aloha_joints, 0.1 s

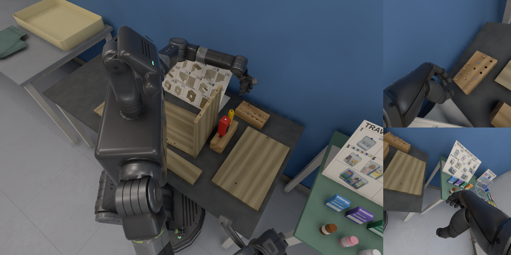R joints 15 47 24 132 72 -108 2, 338 -338 333, 1 0 -100, 90 43 1, 74, tips 15 2 124, 21 91 125, 4 91 125, -12 92 122, -28 94 108. L joints 46 65 -51 97 49 -75 60, 478 420 166, -15 -8 -99, -85 -50 17, 18, tips 15 -30 124, 24 -63 125, 7 -63 125, -10 -40 66, -21 -39 59. Torso joints 328. Base. Camera 136 -400 1050, 4 56 -83, 100 -7 0
[0.794, 1.134, -0.889, 1.700, 0.849, -1.302, 1.051, 0.18, 0.015, -0.030, 0.124, 0.024, -0.063, 0.125, 0.007, -0.063, 0.125, -0.010, -0.040, 0.066, -0.021, -0.039, 0.059, 0.260, 0.820, 0.419, 2.305, 1.253, -1.880, 0.039, 0.77, 0.015, 0.002, 0.124, 0.021, 0.091, 0.125, 0.004, 0.091, 0.125, -0.012, 0.092, 0.122, -0.028, 0.094, 0.108, 0.328, 0.000, 0.000, 0.000]

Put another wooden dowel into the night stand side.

[0.730, 1.058, -0.922, 1.603, 0.649, -1.189, 1.154, 0.19, 0.015, -0.030, 0.124, 0.024, -0.064, 0.126, 0.007, -0.063, 0.125, -0.010, -0.040, 0.066, -0.021, -0.039, 0.059, 0.260, 0.820, 0.419, 2.305, 1.253, -1.880, 0.039, 0.77, 0.015, 0.002, 0.124, 0.021, 0.091, 0.125, 0.004, 0.091, 0.125, -0.012, 0.092, 0.122, -0.028, 0.094, 0.108, 0.328, 0.000, 0.000, 0.000]
